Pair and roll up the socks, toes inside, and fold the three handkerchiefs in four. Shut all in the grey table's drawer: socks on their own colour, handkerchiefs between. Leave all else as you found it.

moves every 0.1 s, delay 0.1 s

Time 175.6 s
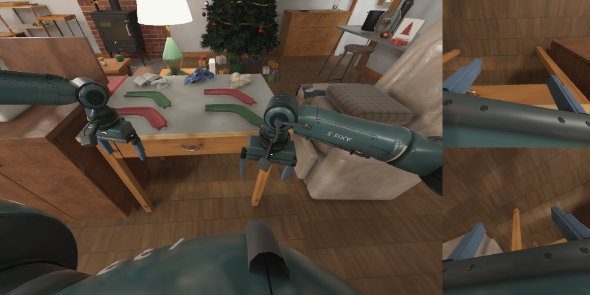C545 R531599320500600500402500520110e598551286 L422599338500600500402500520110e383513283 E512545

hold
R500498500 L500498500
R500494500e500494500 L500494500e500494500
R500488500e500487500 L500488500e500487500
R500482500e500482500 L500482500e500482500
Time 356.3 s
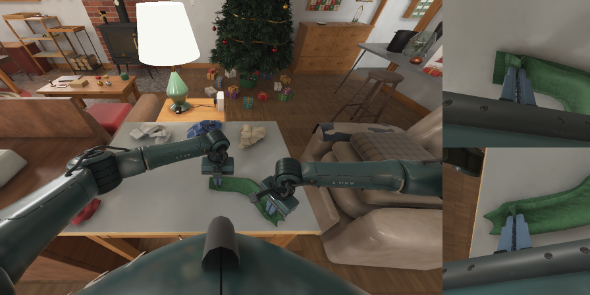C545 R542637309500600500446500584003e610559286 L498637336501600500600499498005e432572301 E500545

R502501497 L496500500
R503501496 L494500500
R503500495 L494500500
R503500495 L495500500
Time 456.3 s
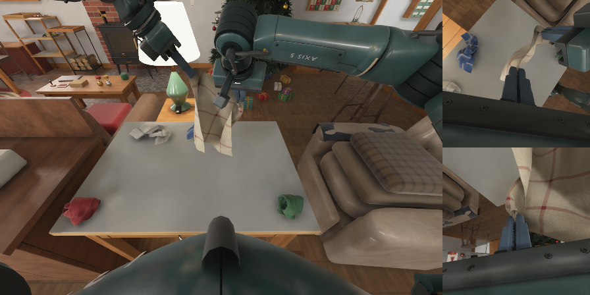C545 R514556357515582556403500526002e578520306 L481541357551582524543500410002e407492284 E500545

hold
hold
hold
hold
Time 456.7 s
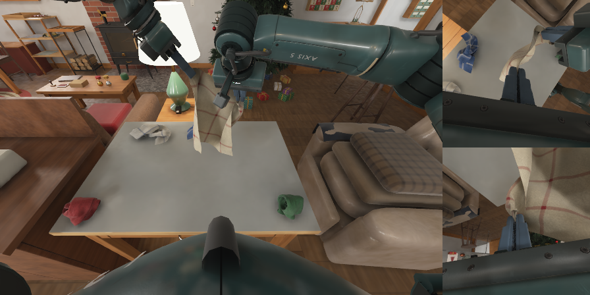C545 R514556357515582556403500526002e578520306 L481541357551582524543500410002e407492284 E500545

hold
hold
hold
hold
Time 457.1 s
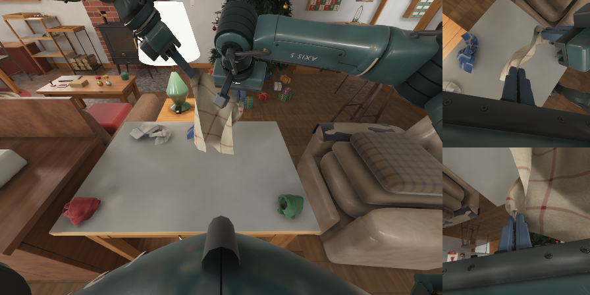C545 R514556357515582556403500526002e578520306 L481541357551582524543500410002e407492284 E500545

R500500500500500500540
R500500500500500500540
R500500500500500500540
R500500500500500500534
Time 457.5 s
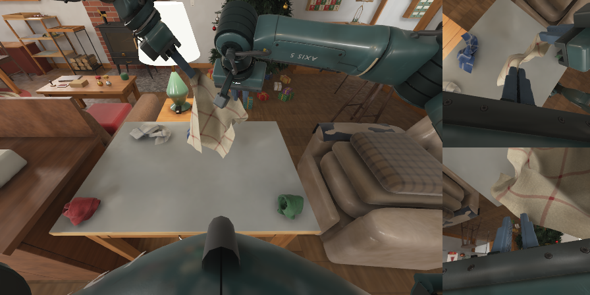C545 R514556357515582556403500526020e578520306 L481541357551582524543500410002e407492284 E500545

hold
hold
hold
hold
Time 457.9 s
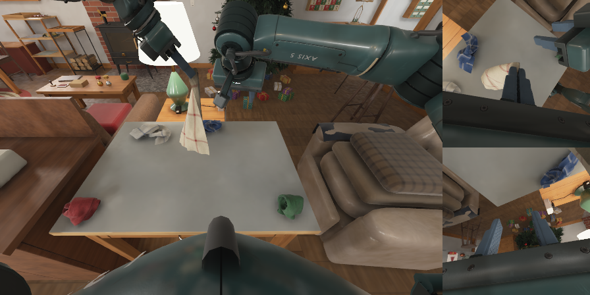C545 R514556357515582556403500526050e578520306 L481541357551582524543500410002e407492284 E500545

hold
hold
hold
hold
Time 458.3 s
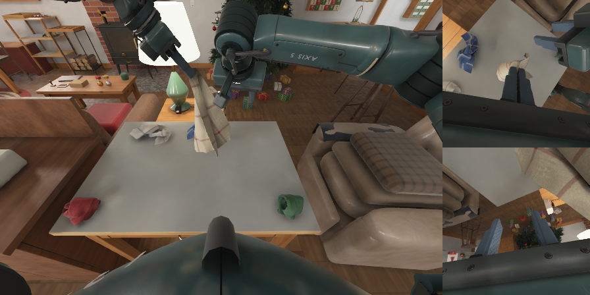C545 R514556357515582556403500526050e578520306 L481541357551582524543500410002e407492284 E500545

hold
R503500498
R506500496
R512500494
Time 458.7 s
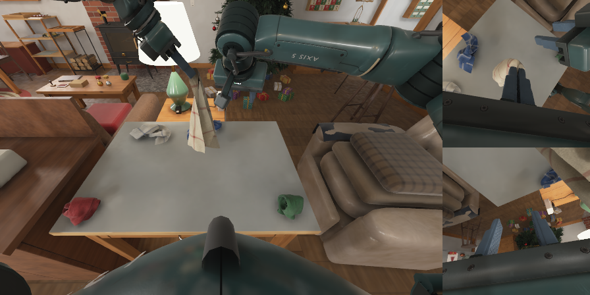C545 R515557356515582556403500526050e579520306 L481541357551582524543500410002e407492284 E500545

R517500491
R519500489
R519500489499500500500
R516500490
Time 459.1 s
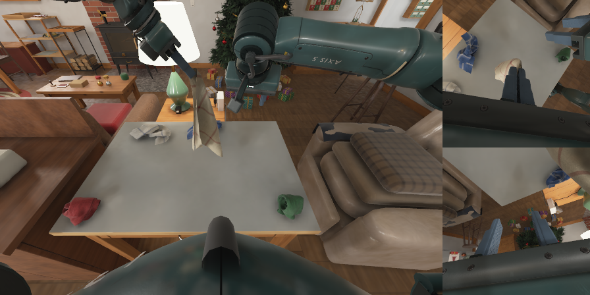C545 R522557352515582556403500526050e585520303 L481541357551582524543500410002e407492284 E500545

R512500491
R507500494
R503500496500501501500
R500501497499501502500
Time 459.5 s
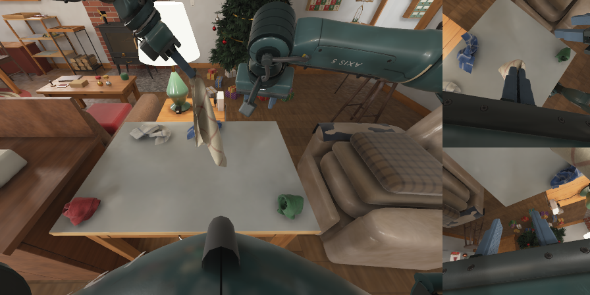C545 R527556349514582556403499526050e591521301 L481541357551582524543500410002e407492284 E500545

R500503497498502503500
R500504497498503504500
R499504497498503505500
R499505497498503506500
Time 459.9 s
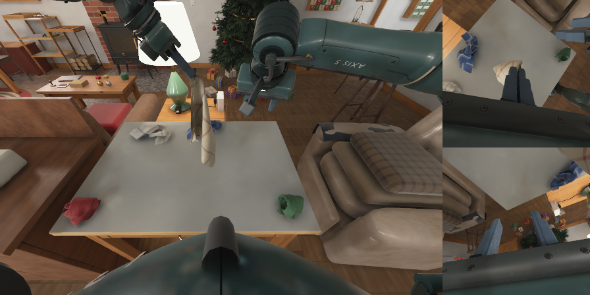C545 R527558347511584553405494530050e593522301 L481541357551582524543500410002e407492284 E500545

R499505497497504507500
R499506497496504508500
R499507498496505508500
R499508498496505509500
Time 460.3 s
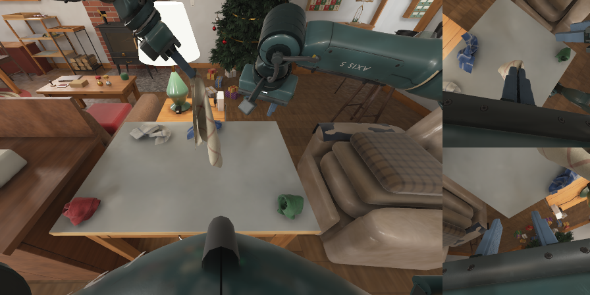C545 R526560346506587548407487535050e594524300 L481541357551582524543500410002e407492284 E500545

R499508497496505510500
R499508497495506511500
R499508498495507512500
R499509498495507512500
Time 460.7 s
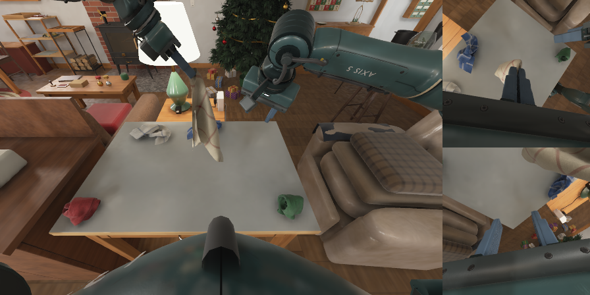C545 R526563345496591542414475544050e597528299 L481541357551582524543500410002e407492284 E500545

R499510498495507512500
R498510498494507513500
R498511498494508514500
R499511498494508514500
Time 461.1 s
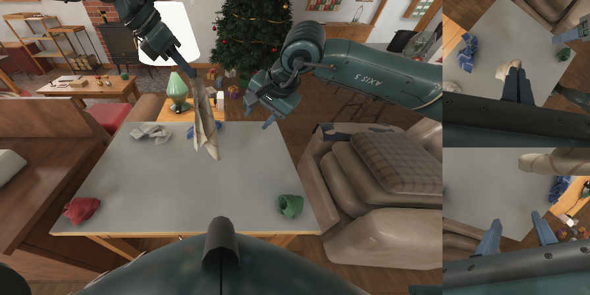C545 R525568344481592535427463557050e603535296 L481541357551582524543500410002e407492284 E500545

R499511498494508514500
R498511498493508515500
R498512498493508515500
R499512498494509515500
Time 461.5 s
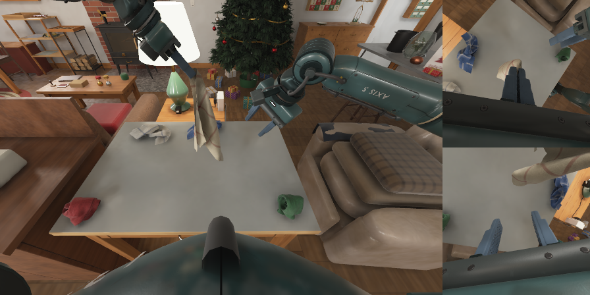C545 R524573344466589530442455568050e607540293 L481541357551582524543500410002e407492284 E500545

R499511498494509515500
R498512498493509516500
R498512498493509516500
R498512498493509515500
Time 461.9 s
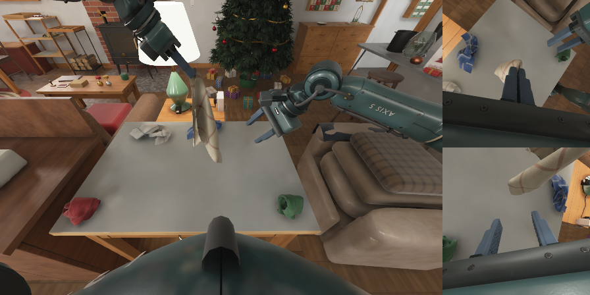C545 R524578343450582527463452579050e612547288 L481541357551582524543500410002e407492284 E500545

R498512498494508515500
R498512498494508516500
R499512499493509516500
R499512499493509515500
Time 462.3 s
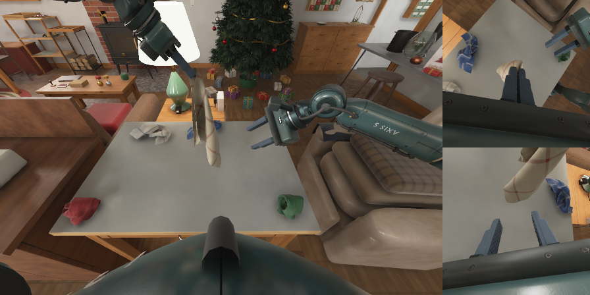C545 R523583342435572527485454588050e616553282 L481541357551582524543500410002e407492284 E500545

R499511499494509515500
R498511498494508515500
R499511499494508514500
R499511499494508513500
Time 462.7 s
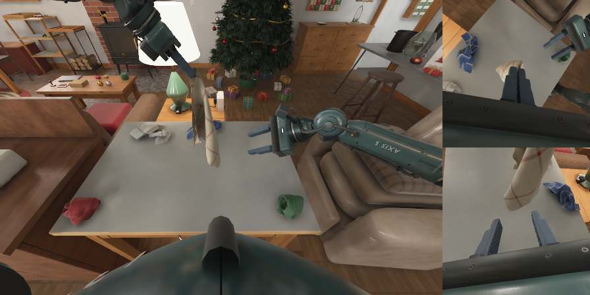C545 R522588342424558529506462592050e619559276 L481541357551582524543500410002e407492284 E500545

R499510499494508513500
R498510499495507513500
R498510499495507513500
R499510499495507512500
